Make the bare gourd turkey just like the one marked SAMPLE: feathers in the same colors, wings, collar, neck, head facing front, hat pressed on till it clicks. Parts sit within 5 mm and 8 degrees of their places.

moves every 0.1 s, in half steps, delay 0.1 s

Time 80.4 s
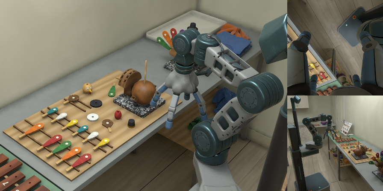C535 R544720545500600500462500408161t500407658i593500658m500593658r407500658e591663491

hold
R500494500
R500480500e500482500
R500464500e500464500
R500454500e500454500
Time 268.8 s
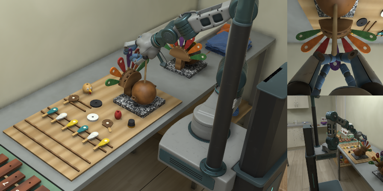C535 R501726649444567548418449474022t500492656i514500656m500532657r467500657e595644597

R500510500
R500510500
R500510500
R499508498
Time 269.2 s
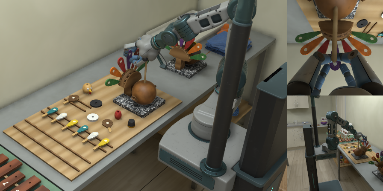C535 R501728649444567548418449474022t500492656i514500656m500532657r467500657e594644597

hold
hold
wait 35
Rt500499500i500500499r503500499
Rt500486502i512500501m500501500r500500499
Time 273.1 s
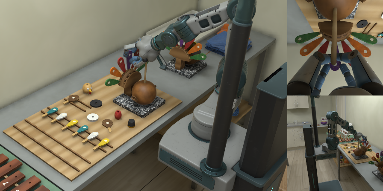C535 R501729649443567548418449474022t500491656i514500656m500532657r467500657e593644597

Rt500477501i525500501m500505500r496500500
R501500502t500470500i528500501m500506500r495500500
R501494502t500478500i520500501m500505501r495500501
R500482500t500488500i509500500r497500501
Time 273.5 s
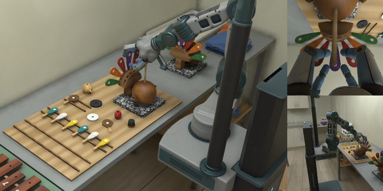C535 R502728649444567548418449474056t500463657i539500658m500537657r463500657e594644597

R499464498t500497500i502500500m500501500
R494448496496504499500i499500500
R482440475481516501500t500501500
R467444450467528502500t500501500
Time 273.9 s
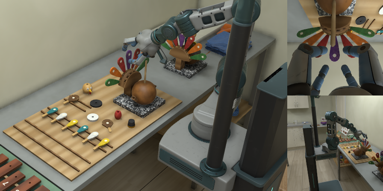C535 R500719646446570546417448481060t500460657i541500658m500538657r461500658e598644597

R454464427460534502500i499500500
R447490413460536502500t500501500
R443512408464536500500i499500500
R444522405465536498500
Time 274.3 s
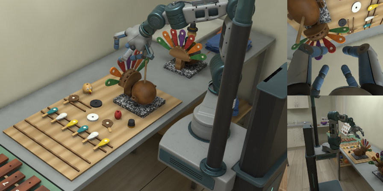C535 R490715629456581538417447518059t500461657i540500658m500538657r461500658e587644600

R447530407467536497500t500501500i499500500
R450536410469536496500i499500500e415510484
R453544413471538496500
R456548414471540496500
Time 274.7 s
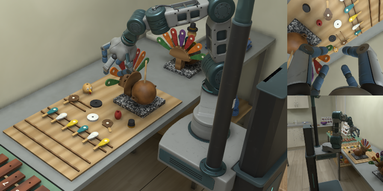C535 R480723609467590528426457551058t500462657i539500658m500538657r461500658e569646598

R455554416472540493500
R458560420472542493500
R464566424472544493500
R468570429473546491500
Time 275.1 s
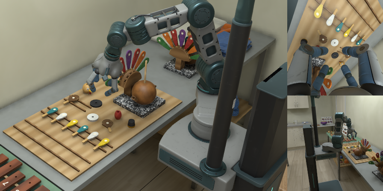C535 R472736592480596518445474579058t500462657i539500658m500538657r461500658e551651593

R472578436474546488500
R476584445476548487500
R485594459477548485500
R490596472480544486500e441556502
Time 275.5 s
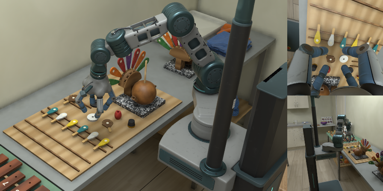C535 R468754579495600507475492596058t500462657i539500658m500538657r461500658e535659590

R495582487486530490500e462548506
R499558498490516497500e475530507
R500528500
R501510502
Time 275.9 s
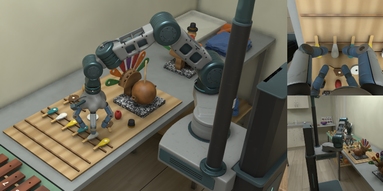C535 R467767577501600500489500599058t500462657i539500658m500538657r461500658e528666591

hold
R501498502500500500500
hold
R498500501
R500506500t500505500i495500500m500495500r506500500
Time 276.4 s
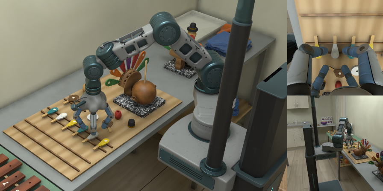C535 R467767577500600500489500599058t500462657i539500658m500538657r461500658e528666591

R500516500
R500520500t500505500i494500500r506500500
R501522502t500505500i494500500m500495500r506500500
R501520502t500505500i495500500m500496500r506500500
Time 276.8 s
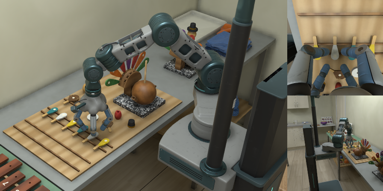C535 R467770577500600500489500599048t500467657i534500658m500534657r467500658e527668591

R501518502t500505500i495500500m500496500r506500500
R500516500t500505500i494500500m500496500r506500500
R502514499t500505500i495500500m500496500r506500500
R502512499t500505500i495500500m500496500r506500500
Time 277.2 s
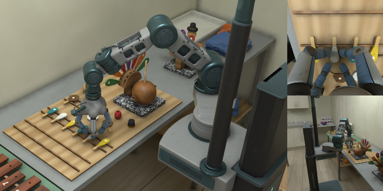C535 R467774578500600500489500599037t500473657i527500658m500529657r474500658e526669591

R500508500t500505500i494500500m500496500r506500500
R500506500t500505500i495500500m500496500r506500500
Rt500505500i494500500m500496500r506500500
R500500500t500505500i499500500m500496501r500500499
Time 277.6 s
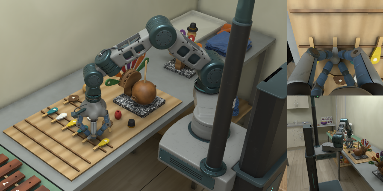C535 R467776578500600500489500599028t500478658i522500658m500525657r479500658e525670591

Rt500505500m500496500r500500499
Rt500506500m500495500
Rt500506500m500494500
Rt500501500
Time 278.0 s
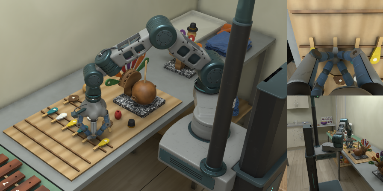C535 R467775577500600500489500599018t500484658i521500658m500520658r480500657e526669591

Rm500495500
Rt500506497i494500498m500495497r505500498
Rt500511495i487500494m500489494r511500495
Rt500516492i482500491m500483490r517500491
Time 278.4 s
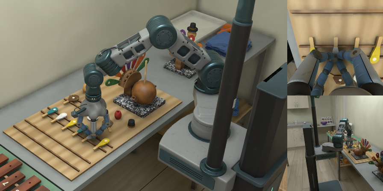C535 R467775578500600500489500599016t500483659i521500658m500518658r482500657e526669591

Ri481500490m500482490r515500492
hold
hold
Rr502500499
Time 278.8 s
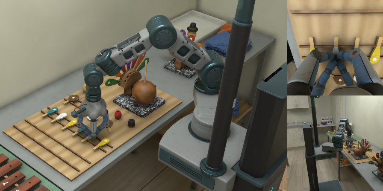C535 R467775578500600500489500599015t500483659i520500658m500518657r496500649e526669591

hold
hold
R500500500
hold
hold
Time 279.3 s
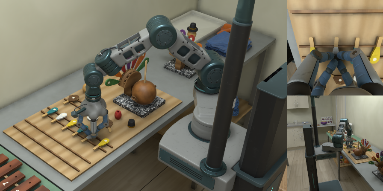C535 R467775578500600500489500599015t500483659i520500657m500517657r497500649e526669591

hold
R500504500t500515492i483500491m500485491r498500501
Rt500504496i493500495m500495496r489500505
R500504500500502500500t500490498i507500499m500509499r476500508
Rt500484499i513500500m500516501r472500508
R500496500500500500500t500482500i515500501m500518502r478500505
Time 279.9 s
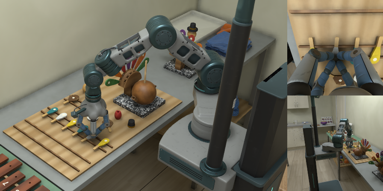C535 R467775578500600500490500600028t500476657i524500656m500522656r480500655e525670591

R502486499500498500500t500489500m500512501r486500502
R500472500t500497500i504500500m500505500
R500462500i501500500m500501500r498500500
R500452500
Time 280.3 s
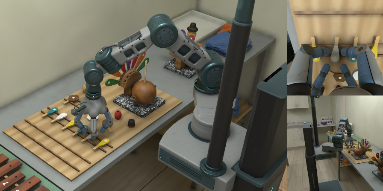C535 R467770578500600500489500599049t500466657i534500657m500534657r466500657e527667591

R500452500
R500480500
R500512500
R500520500
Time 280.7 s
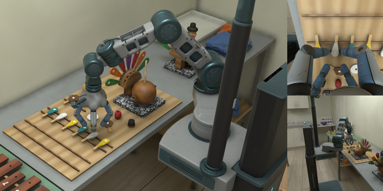C535 R467766577500600500489500599049t500466657i534500657m500534657r466500657e529665591

hold
hold
hold
R500516500501506502500t500504500i496500500m500495500r505500500
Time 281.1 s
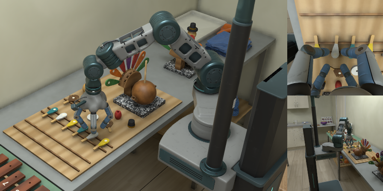C535 R467767577500600500489500599049t500466657i534500657m500534657r466500657e528665591

R500532500501512502500
R500536500500512500500t500504500i496500500m500495500
R498528501500508500500t500504500i496500500m500495500r505500500
R500522500500504500500t500504500i496500500m500495500r505500500
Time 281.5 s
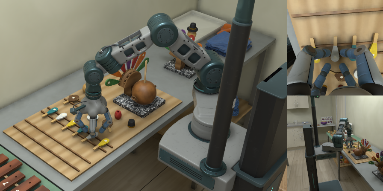C535 R467773578500600500497500600039t500471657i530500657m500528657r471500657e526668591

R500516500t500504500i496500500m500495500r505500500
Rt500504500i496500500m500495500r505500500
Rt500504500i496500500m500495500r505500500
Rt500504500i496500500m500495500r505500500
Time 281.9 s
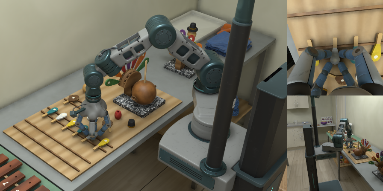C535 R467775578500600500497500600028t500476657i525500657m500523657r477500657e525669590

Rt500504500i496500500m500495500r505500500
Rt500504500i496500500m500495500r505500500
Rt500504500i496500500m500499500r505500500
Rt500505500i496500500m500501500r499500500
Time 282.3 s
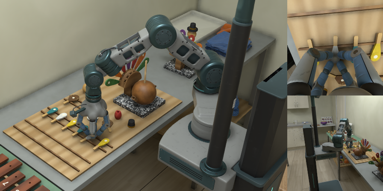C535 R467775578500600500497500600019t500481657i521500657m500519658r482500658e525669591

Rt500505500i496500500
Rt500502499i498500499m500496498r504500498
Rt500506496i491500495m500489495r512500495
Rt500510494i484500492m500482492r518500492
Rt500512493i482500490m500483491r517500491
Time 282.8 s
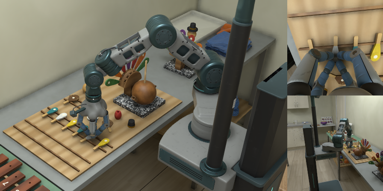C535 R467775577500600500497500600016t500482657i521500657m500516656r485500656e525669591

Rt500512494
R500500500
R499494498502500499500
R495488491505498496500
R489486481509492490500
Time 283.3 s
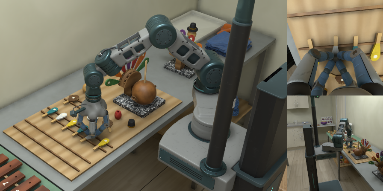C535 R467774577500600501497499600016t500482657i521500657m500516657r485500657e525669590

R485492476512490487500
R486500473515492488500
R491504480512494491500
R494508489507496495500
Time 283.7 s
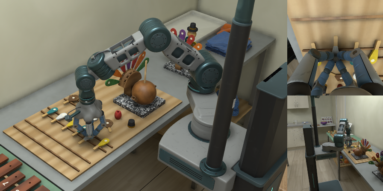C535 R465773573508599510491491599016t500482657i520500657m500516657r485500657e518671583

R497508497e495512493
hold
hold
R500500500
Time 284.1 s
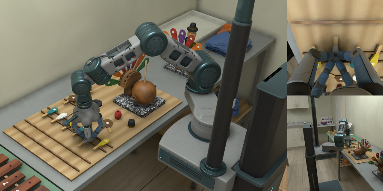C535 R464774572509599512489489599016t500482657i520500657m500516657r485500657e517673582

hold
Rt500511494i482500491m500484491r516500491
Rt500503497i491500494m500494495r506500495
Rt500487500i509500499m500513500r486500500
R500494500t500476501i522500500m500526501r473500501
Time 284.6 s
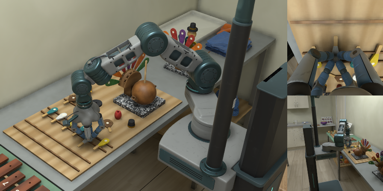C535 R464774572509599512489489599016t500481656i520500657m500516656r485500656e517673582

R500484500t500475501i525500501m500529502r470500502
R500470500494500502500t500484500i518500501m500520501r480500501
R500462500488498509500t500494500
R501460502477498519500t500499500
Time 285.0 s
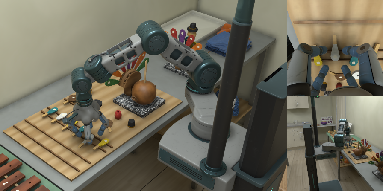C535 R464770572508599509489491599068t500456657i543500657m500543657r457500657e521669585

R501466502465500528500
R500474500457500535500
R497484499455498535500
R499496496455498535500
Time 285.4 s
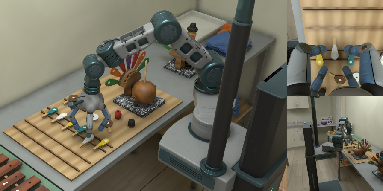C535 R463764571490599489489510599070t500456657i544500657m500544657r456500657e531664593

R499508498457500533500
R500522500468500524500e518522532
R501530502481500513500e505526519
R500522500
